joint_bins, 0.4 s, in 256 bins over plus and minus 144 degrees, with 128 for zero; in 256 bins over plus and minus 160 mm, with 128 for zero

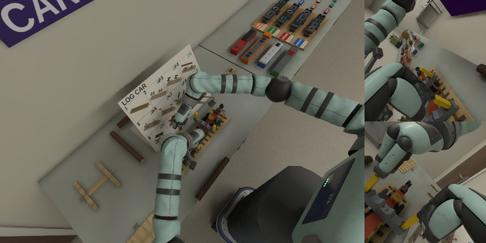R joints 82 20 -57 47 132 -76 -39, 581 52 990, -1 18 -98, -1 98 18, 0, tips 18 37 67, 14 42 105, 5 37 63. L joints 62 45 -47 94 120 -75 -19, 484 50 989, 1 -17 -99, -1 99 -17, 0, tips 18 -37 67, 15 -35 102, 5 -37 62. Torso joints 273. Base. Camera 301 310 1711, 36 -34 -87, -74 -67 -4

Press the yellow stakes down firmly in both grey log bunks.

128 129 128 129 128 128 129 0 128 128 128 128 125 128 128 128 128 129 128 128 129 128 128 129 0 128 128 128 128 129 127 128 128 128 128 128 128 128
